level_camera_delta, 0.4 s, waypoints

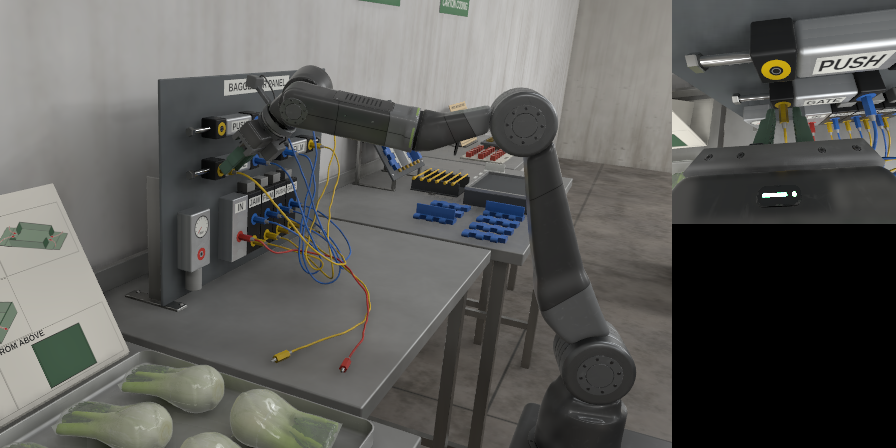R -184 271 1239, -64 70 32, 44 0 90, 24. Base. Camera 538, 2 29 96, 100 -6 0

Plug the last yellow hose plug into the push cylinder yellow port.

R530480478500485500500 B500500500
